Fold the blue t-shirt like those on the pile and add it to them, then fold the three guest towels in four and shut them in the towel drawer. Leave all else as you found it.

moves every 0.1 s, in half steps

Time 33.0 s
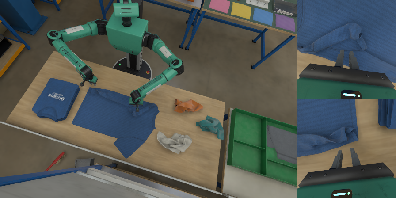C568 R399814401500600500403500525026e332748464 L498818356501600499400501502015e571736409

R503552511 L501552507
R497540496e506516489 L499538490500498500500
R495520488 L496518482
R494506485 L498504478500498500500
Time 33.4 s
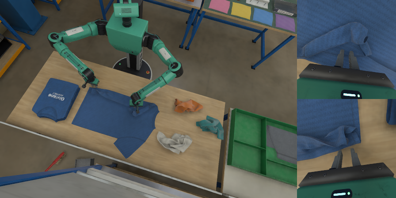C568 R399825402500600500403500525026e332751463 L498828356501600500400501499015e569741407

R491502479 L497496471499496502500
R487504473 L497496464499496502500
R485504469 L495498459500496500500
R484502466 L497498455500496500500
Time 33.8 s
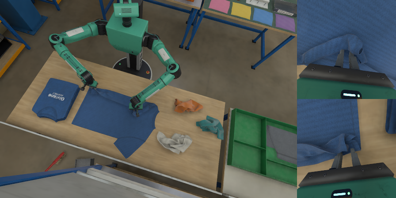C568 R397826397500600500403500525026e333753461 L497828349500600500400500497015e565743405

R483502464500500500497 L500498454500494500500
R484502462 L501498453500494500500
R482502463e517502482 L503498452498494499500e466510486
R480502462 L504500454498494499500e465512485
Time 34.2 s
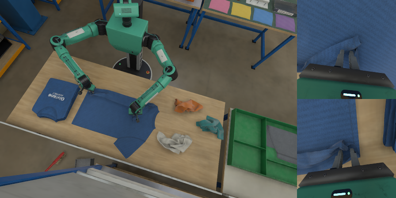C568 R393827387500600501403500526023e336754458 L497829337500600501400500492015e559745402

R481500460 L507498454498494499500e466516486
R482500461 L507498454499494502500e468520487
R482500458 L509498455
R483498456 L508496456498496499500
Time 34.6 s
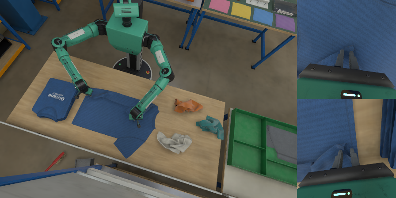C568 R389827378501600501403500525023e339755454 L499829326500600500401500488015e553749399

R480498457497500501500 L508498459498496499500
R482498458 L508496461500496500500
R483498456 L508496459500496500500
R484494457 L506494460
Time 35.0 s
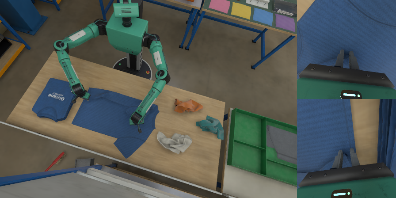C568 R385827368500600500403500525023e343757450 L501828317500600501401500485015e546753397

R486484463 L503482465498498499500
R491470470e528492479 L501468473
R494460481e523486483 L499462481
R497458489e517484489 L499462488
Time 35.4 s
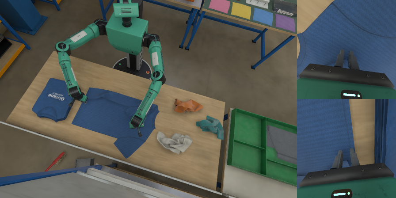C568 R382823361500600500403500525023e348756446 L501824310500600500401500484015e538755395

R498466495 L498466495
R499474497 L498474499
R500486500 L499486502
L501494503
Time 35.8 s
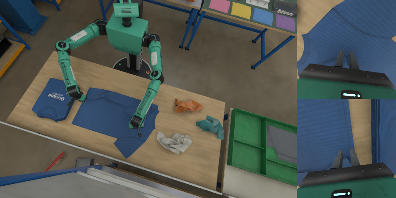C568 R382817359500600500403500525023e349753446 L501818308500600500401501484015e535754395

hold
hold
R501494503 L500494504
R499484502e507490495 L500482504e488490498
R499468502e507474495 L503468504e488474498
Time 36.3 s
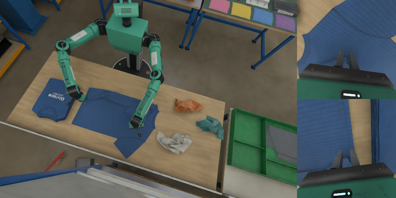C568 R382816359500600500403500525023e349752446 L501817308501600500401501484015e535752395

R501454503e507462495 L502454505e488464498
R500446504e507460495 L502446505e487464500
R501450503e507464495 L501450503e485468499
R501456503e507464495 L500456504e486470497
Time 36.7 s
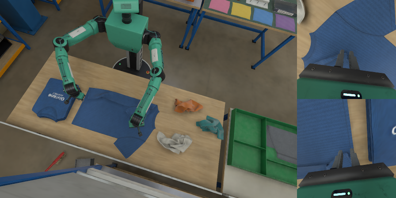C568 R382805359500600500403500525023e349742446 L501806308500600500401500484015e535742396

R501460503e508466493 L500460504e488470498
R501460503e507468495 L501462503e488472498
R499460502e506466494 L501460503e486470497
R499456502e507462495 L500456504e486466497
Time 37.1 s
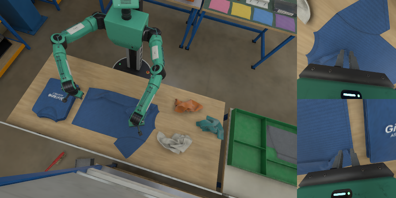C568 R382797359500600500403500525023e349734446 L501798308500600500401500484015e535734396

R501456503e507462495 L500456504e488466498
R501464503e508464493 L500464504e488470498
R501480503e508478493 L502478505e488484496
Le488500498
